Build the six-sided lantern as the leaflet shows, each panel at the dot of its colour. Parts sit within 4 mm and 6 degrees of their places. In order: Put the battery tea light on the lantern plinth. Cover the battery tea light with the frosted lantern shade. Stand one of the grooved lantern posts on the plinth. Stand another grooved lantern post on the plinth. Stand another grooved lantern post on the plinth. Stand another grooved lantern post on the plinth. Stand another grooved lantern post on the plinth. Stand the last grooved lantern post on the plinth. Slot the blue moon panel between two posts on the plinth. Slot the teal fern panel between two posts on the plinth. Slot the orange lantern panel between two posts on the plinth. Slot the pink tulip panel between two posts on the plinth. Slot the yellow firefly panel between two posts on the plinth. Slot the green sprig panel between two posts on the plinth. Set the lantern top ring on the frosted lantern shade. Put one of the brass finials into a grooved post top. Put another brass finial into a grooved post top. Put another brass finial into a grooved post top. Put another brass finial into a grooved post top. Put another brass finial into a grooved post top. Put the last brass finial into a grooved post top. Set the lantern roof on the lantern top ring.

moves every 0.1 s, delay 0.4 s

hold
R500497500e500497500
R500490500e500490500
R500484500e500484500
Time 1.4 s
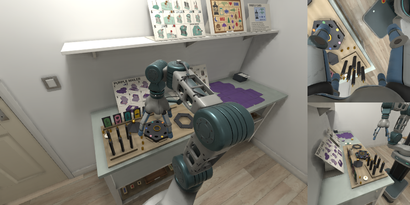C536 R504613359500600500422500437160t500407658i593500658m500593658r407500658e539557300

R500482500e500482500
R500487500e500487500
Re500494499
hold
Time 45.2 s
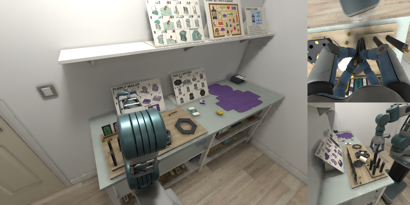C536 R474645361502600498409503541015t500478655i515500652m500512652r485500655e493557297

R500505500t501510495m507485490
R500505500t501510496m507485491
R500504500t501510496m507485491r507500497
Rt501510495m507485490
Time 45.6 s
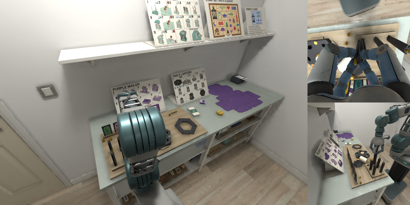C536 R474647361502600498409503541015t500478655i515500652m500512652r485500655e493557297

Rt501510495m507485490
Rt501510495m507485490
Rt501510495m507485490
Rt500509497i504500500m500490495
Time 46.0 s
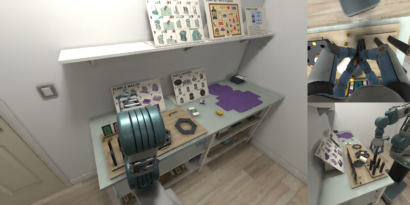C536 R474649361502600498409503541015t500478656i515500652m500512652r485500655e493557298

hold
Rt500509496i504500499m500490494r506500497
Ri504500499
Ri504500499r502500499
Ri504500499
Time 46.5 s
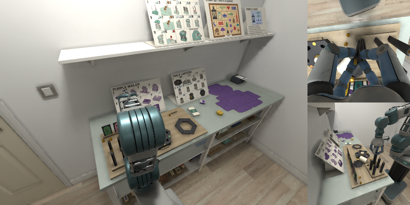C536 R474649361502600498409503541014t500479656i518500653m500512652r486500655e493557298

hold
Ri504500499
Ri504500499
Ri503500500
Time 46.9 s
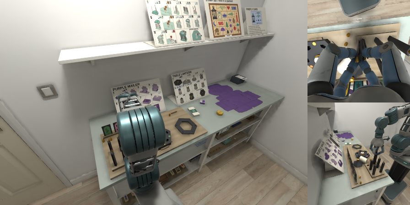C536 R474649361502600498409503541012t500480655i524500652m500511651r488500654e493557298

hold
hold
R501495500
R503491501
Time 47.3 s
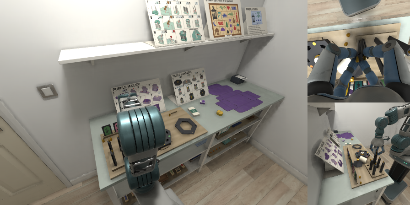C536 R474649361502600498409503541012t500480655i528500651m500511651r488500654e493557298

R504488502
R505488503
R505488503
R504489502
R502493501
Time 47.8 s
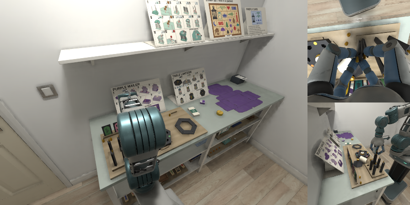C536 R475647361502600498409503542012t500480655i528500651m500511651r488500654e493557297

R501498500
hold
hold
R496500507499500499500
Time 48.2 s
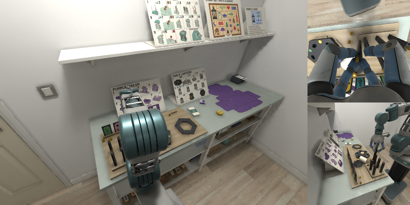C536 R477642362502600498409503542012t500480655i528500651m500511651r488500654e494557296

R491500515498499499500
R486501521498499499500
R483501522498498499500
R480502521498498498500
R478505519498498498500
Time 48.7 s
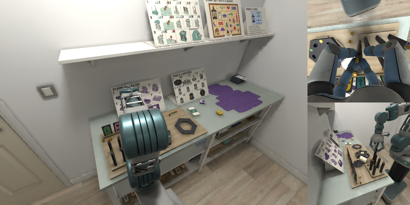C536 R477642363503600498409504541012t500480655i528500651m500511651r488500654e494557298

R478508516498498499500
R481511513
R488513508
R495513503500500500500i499500499
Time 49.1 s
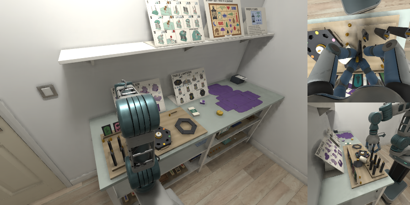C536 R470642372505600494408507539012t500480655i528500651m500511651r488500654e489556311

R499508500i498500499
R500503500i497500498
hold
Ri496500498
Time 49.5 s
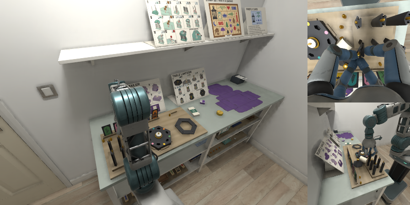C536 R462647378507599492408509537000t500486652i530500652m500506648r487500654e484557321

hold
R500500503499499498500
R499500506497499496500
R499501507496500496500
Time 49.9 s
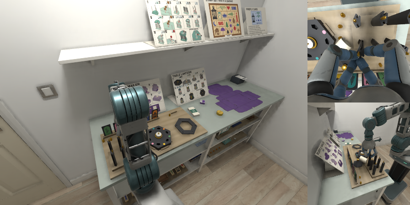C536 R462649378507599492408509537000t500487652i529500651m500505647r487500654e483557321

R499501506496500496500
hold
hold
R500500500
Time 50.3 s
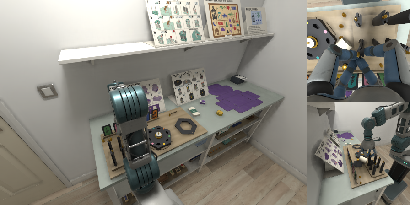C536 R462649379509599490408513536000t500487652i528500651m500505647r487500654e482558324

hold
R500500501
R502500501
R504500501
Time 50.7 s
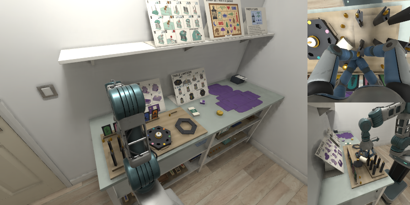C536 R462649380513598486408517536000t500487652i528500651m500505647r487500654e480559328

R504500501
hold
hold
hold
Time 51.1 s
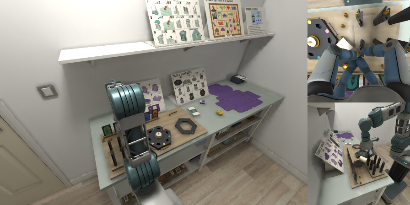C536 R462649381513598486408517536000t500487652i528500651m500505647r487500654e480559328

R500501500
R499503499
R499504499
R499505500
R500505500
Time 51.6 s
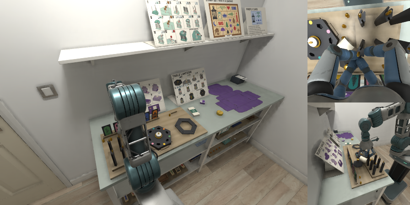C536 R463649381513598486408517536000t500487652i528500651m500505647r487500654e481559328

R500505500
R500504500
R500504500
R500505500
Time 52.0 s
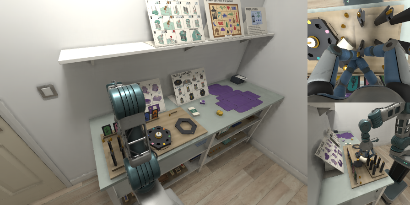C536 R463651381513598486408517536000t500487652i528500651m500505647r487500654e480559328

R500505500
R500503500
hold
hold
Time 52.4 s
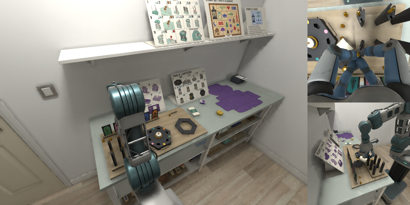C536 R463653381513598486408517536000t500487652i528500651m500505647r487500654e480559329

R500501500i500500501m500498499r502500499
Ri500500501m500499500r501500500
Rt500499500i501500500m500501500r499500500
Rt500496501i503500500m500503501r497500500
R500499500t500494501i505500500m500506501r495500500
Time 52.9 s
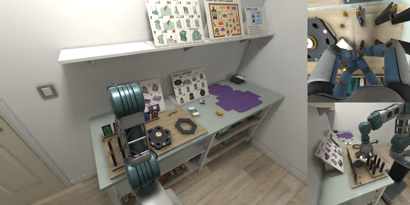C536 R462654381513598486408517536000t500487652i528500651m500505647r487500654e480559330

Rt500477504i521500504m500527507r475500502
Rt500471505i534500506m500540509r464500503
Rt500469504i529500505m500539508r467500502
Rt500480501i516500502m500527503r479500500
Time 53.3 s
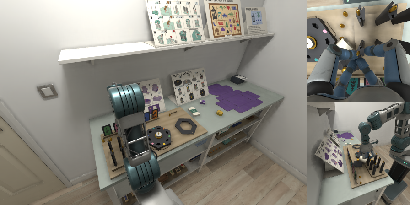C536 R462654381513598486408517536003t500485652i530500651m500506648r485500655e480560330

Rt500489500i502500500m500515501
Ri496500500
Ri493500500
Rt500499500r499500500
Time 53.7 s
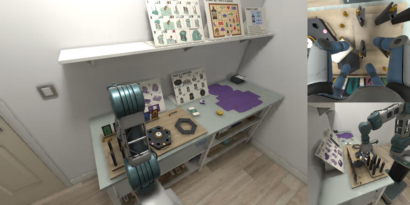C536 R462654381513598486408517536071t500453657i560500657m500544657r452500658e480559330

hold
Rm500501500
R500499500
R500491500
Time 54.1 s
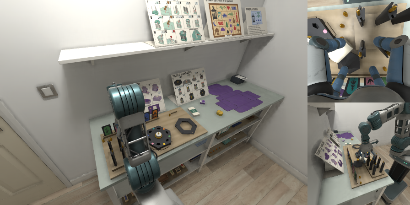C536 R462654381513598486408517536088t500446657i556500657m500554657r446500657e480559330

R501482500
R502475501
R505473503501500501500
R512479507502500502500
R520488510504500504500
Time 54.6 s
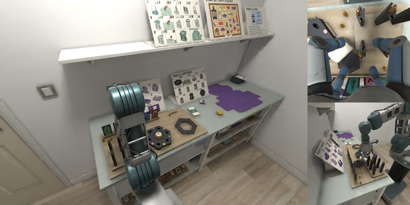C536 R462653380513598486408517536089t500446657i555500657m500554657r446500657e480559329

R528503513506500505500
R533516514507501506500
R530525511506501507500
R522529508505500506500
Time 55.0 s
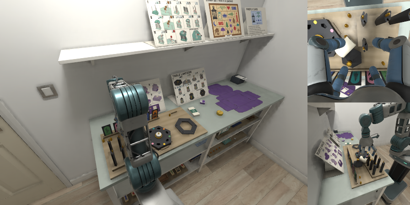C536 R465643382511599488408515536089t500446657i555500657m500554657r446500657e483558326

R512527504503500503500
R503522501
R500512500
R500504499501500500500
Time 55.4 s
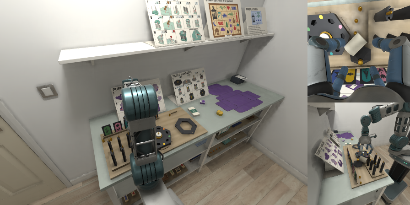C536 R477648387503600497407504537089t500446657i555500657m500554657r446500657e491557324

hold
R500499500
hold
hold
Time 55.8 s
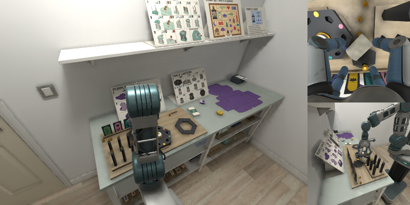C536 R480657388500600499407500537089t500446657i555500657m500554657r446500657e492557327

R500507500502500499500
R500516499504499498500
R499521499
R499523500502500499500
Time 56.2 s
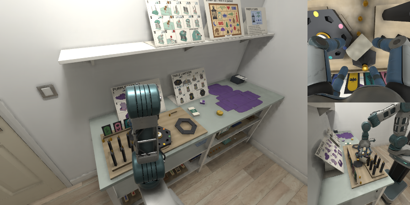C536 R480657388500600500407500537089t500446657i555500657m500554657r446500657e492557326

R500523501
R500522501501500500500
R500517501
R501512500
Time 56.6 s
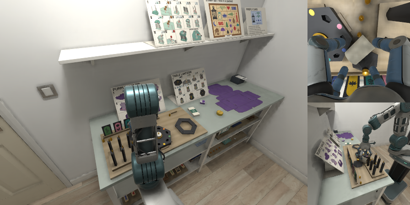C536 R480665389502600504407500537089t500446657i555500657m500554657r446500657e491558329

R501506500
hold
R500500500
hold
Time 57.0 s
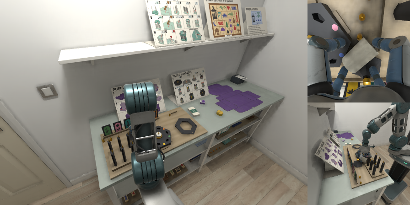C536 R480672389502600505407500537089t500446657i555500657m500554657r446500657e490559333

Rt500505500i495500500m500495500r505500500
hold
Rt500505500i495500500r505500500
Rt500505500i495500500m500495500r505500500
Rt500505500i495500500m500495500r505500500
Ri495500500m500495500r505500500
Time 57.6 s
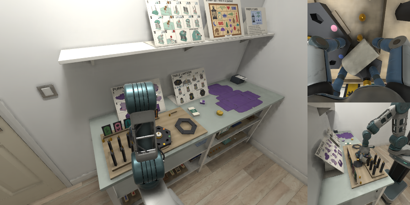C536 R480673389502600505407500537088t500447657i554500657m500554657r446500657e490559334

Rt500504500i495500500m500495500r505500500
Rt500504500i495500500m500495500r505500500
Rt500504500i495500500m500495500r505500500
Rt500504500i495500500m500495500r505500500
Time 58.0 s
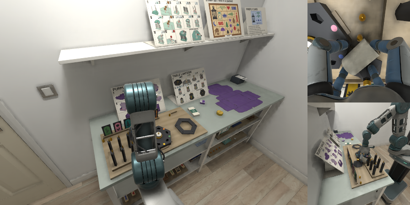C536 R480673389502600505407500537074t500454657i547500657m500547657r453500657e490559334

Rt500504500i495500500m500495500r505500500
Rt500504500i499500500m500495500r505500500
Rt500504500i501500500m500501500r499500500
Rt500504500r499500500
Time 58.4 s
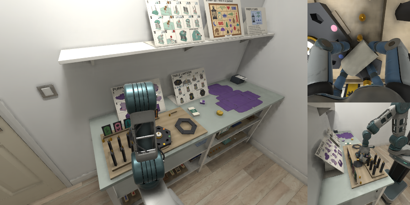C536 R480673389502600505407500537064t500459657i542500657m500542657r459500657e490559334

Rt500504501
Rt500504501
Rt500505500
Rt500506500
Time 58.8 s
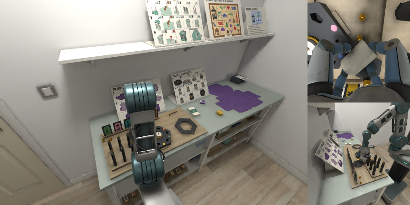C536 R480673389502600505407500537058t500464657i542500658m500541658r460500658e490559334

Rt500506500
Rt500506500
Rt500503499i495500499m500495499r505500499
Rt500506497i489500497m500488497r512500497
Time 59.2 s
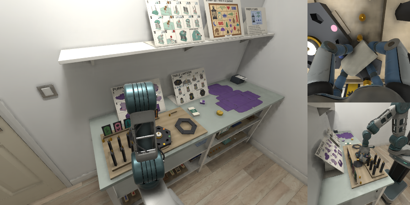C536 R480673389502600505407500537054t500469658i542500658m500541658r459500658e490559334

Rt500509495i483500495m500482495r517500495
hold
Rr513500496
Ri486500496
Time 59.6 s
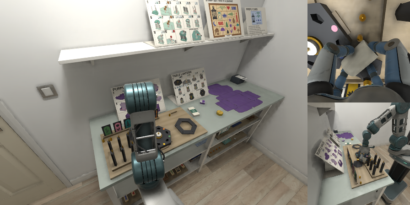C536 R480673389502600505407500537050t500472658i541500657m500541657r460500658e490559334

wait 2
R500492500
R500484500
R500479500
R502478501
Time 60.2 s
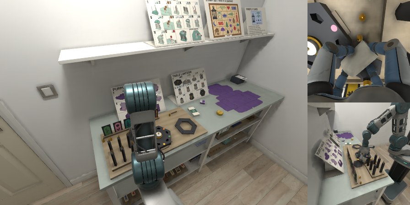C536 R480673389502600505407500537048t500472657i539500657m500540657r463500657e490559334

R508478508499501501500
R516479515499504501500
R527484524497508502500
R535488531496510502500
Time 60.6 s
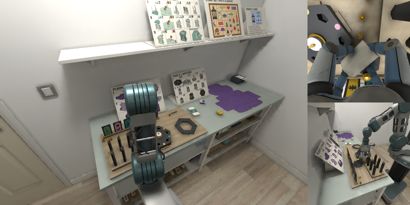C536 R480665389502600505407500537048t500472657i539500657m500540657r463500657e491558329

R540493535496511503500
R541496535496512503500
R541498535496513503500
R541500536496513502500
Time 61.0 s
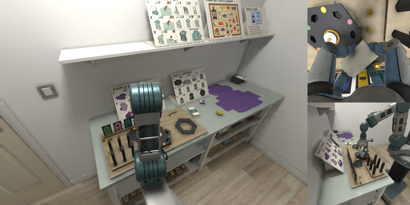C536 R489658396500600502410499544048t500472657i539500657m500540657r463500657e495558331

R542503535497512502500
R541507534497510502500
R538513532498507501500
R534519529
